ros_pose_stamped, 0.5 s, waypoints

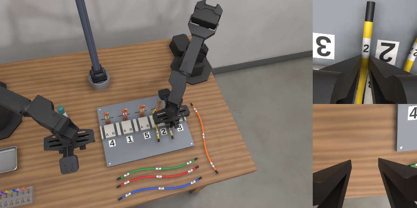R 372 -158 171, 1 0 -100, 14 99 0, 30. L 344 222 34, 8 -1 -100, -5 -100 1, 7. Camera 706 -56 999, -43 24 -87, 36 93 8
right_pose: {position: {x: 0.3719, y: -0.1584, z: 0.1712}, orientation: {x: 0.069, y: 0.998, z: 0.000, w: 0.003}}
right_gripper: {position: 0.0301}
left_pose: {position: {x: 0.3439, y: 0.2221, z: 0.0344}, orientation: {x: 0.999, y: -0.023, z: 0.038, w: 0.005}}
left_gripper: {position: 0.0067}

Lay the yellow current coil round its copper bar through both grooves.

right_gripper: {position: 0.0298}
left_pose: {position: {x: 0.3426, y: 0.2236, z: 0.0264}, orientation: {x: 1.000, y: -0.026, z: 0.013, w: 0.005}}
left_gripper: {position: 0.0000}
